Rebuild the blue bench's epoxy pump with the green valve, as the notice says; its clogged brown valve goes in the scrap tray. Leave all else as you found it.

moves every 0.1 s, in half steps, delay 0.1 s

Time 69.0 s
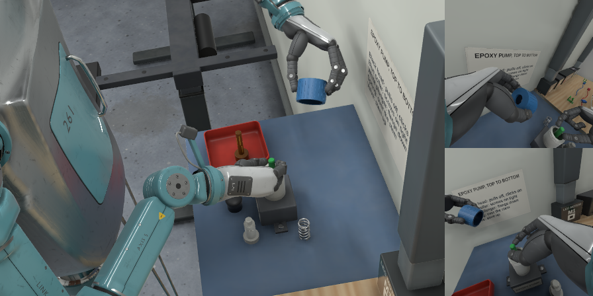C546 R495708434532555577592501461010t517529624i520563625m507544566e422691343 L517688463481557420403500523045t514484624i521424625m504424625e437648533

R497496495t498496501i497506500m499500506
R492488485t499494500i497507500m500500505
R491484465m500500502
R492486445499498499500m500500502
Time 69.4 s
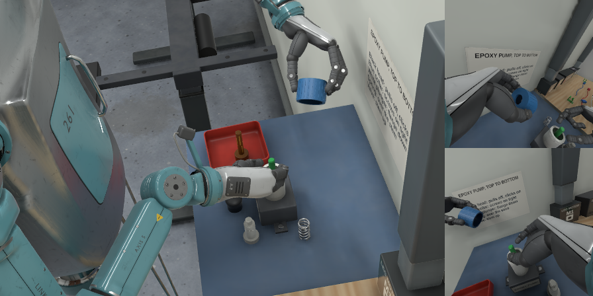C546 R494706430532555577592501461018t515524624i516570626m506544573e421690340 L517688463481557420403500523045t514484624i521424625m504424625e437648533

R503500428497494500500e504472420
R517522414497490500500e511460409
R534544410497490500500m500500501e513456416
R542560420497490500500
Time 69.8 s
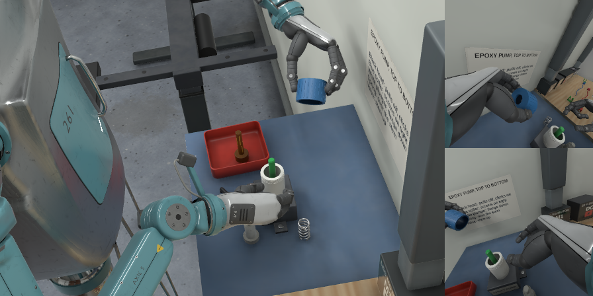C546 R497710414528557577594501466020t515523624i516571626m506544574e422683323 L517688463481557420403500523045t514484624i521424625m504424625e437648533

R543566442497492500500
R538566472497492500500
R528554498
R518536519
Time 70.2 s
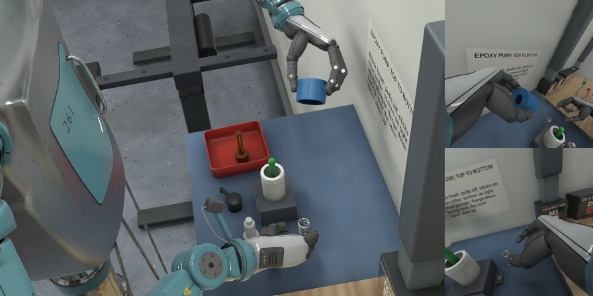C546 R505723407523558578596500471020t515523624i516571626m506544574e425682321 L517688463481557420403500523045t514484624i521424625m504424625e437648533

R508520521499498501500
hold
hold
Lt503478496
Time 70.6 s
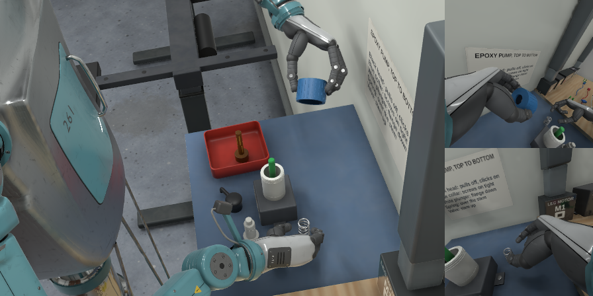C546 R506725409522559578596500472020t515523624i516571626m506544574e426683324 L517688463481557420403500523045t514484624i521424625m504424625e437648533

hold
R500500500
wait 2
R502506507
R504510514
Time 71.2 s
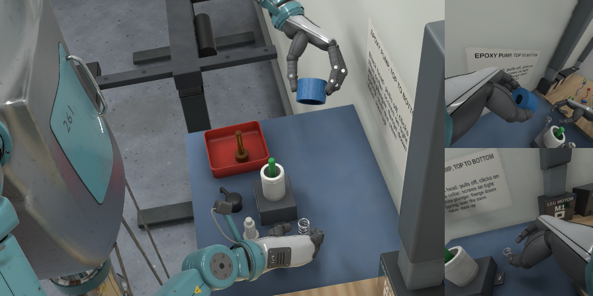C546 R506725409522559578596501472020t515523624i516571626m506544574e426683324 L517688463481557420403500523045t515484624i521424625m504424625e437648533

R507516522
R509520524
R507518522
R505510515
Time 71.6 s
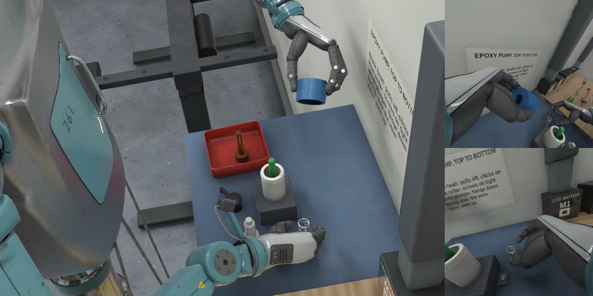C546 R507729414522559578596501472020t515523624i516571626m506544574e427686330 L517688463481557420403500523045t515484624i521424625m504424625e437648533

R502504507
hold
hold
hold
Rt500504500i500495500
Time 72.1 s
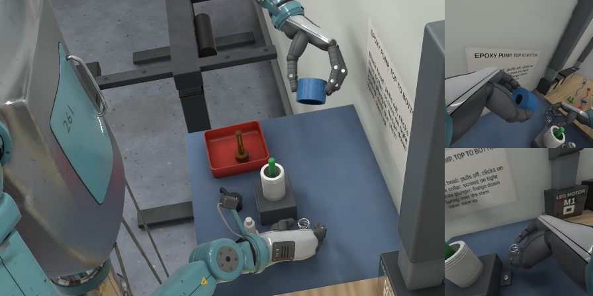C546 R507730415522559578596501472020t515523624i516571626m506544574e427686331 L517688463481557420403500523045t515484624i521424625m504424625e437648533

hold
Ri500494500
Rt500503501i500494500
Rt500503501i500494500
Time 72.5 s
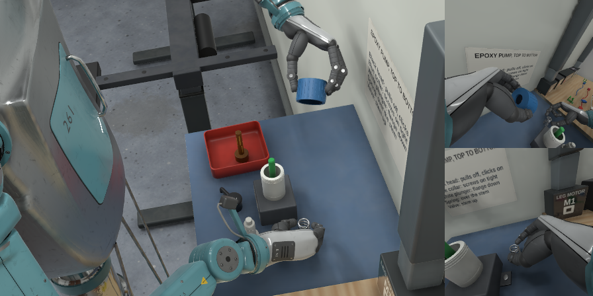C546 R507730415522559578596501472013t516527624i516565626m506544574e427686331 L517688463481557420403500523045t515484624i521424625m504424625e437648533

Rt500504500i500494500
Ri500498500
Rt500505498i501495498
Rt500509498i501491497m500500497
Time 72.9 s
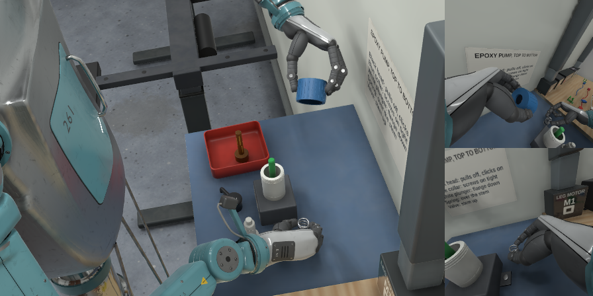C546 R507730415522559578596501472010t516528625i516562626m506544574e427686331 L517688463481557420403500523045t515484624i521424625m504424625e437648533

Rt500511497i501488496
R500494500t501511497m500500497
R500484500t501512497m500500497e507494493 Lt501478496
R499470501500502500500i502490497m500500497e509492487
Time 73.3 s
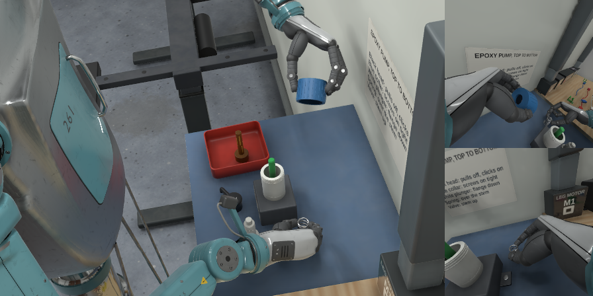C546 R507728415522559578596500472008t515529624i515561625m506544571e428685330 L517688463481557420403500523045t515484624i521424625m504424625e437648533

R496456507500504500500t501511497m500500497e508492488
R488438516500504500500e507494493
R482418527500506500500m500500497e506498500
R477408535500508500500e508504512
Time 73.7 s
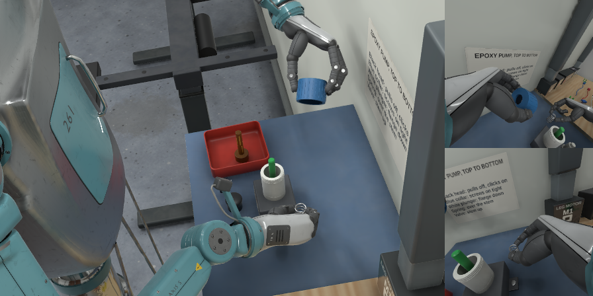C546 R505716418525559577595500469008t515529624i516561626m506544568e429684329 L517688463481557420403500523045t515484624i521424625m504424625e437648533

R473404543500508500500e510508525
R469406547500508500500m500500497e511512539
R465410552500508500500e512516553
R468428549500506500500
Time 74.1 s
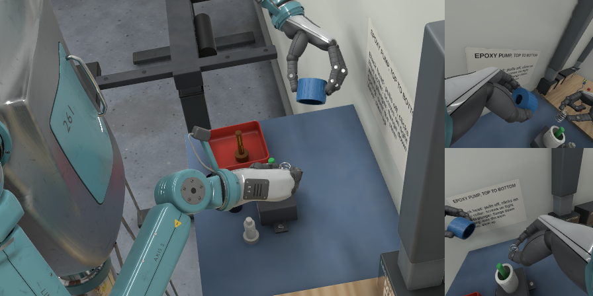C546 R499697427529559575593500463008t515529624i516561626m506544564e431687336 L517688463481557420403500523045t515484624i521424625m504424625e437648533

R473454543501504499500
R482484529500504500500
R490508515
R495516506
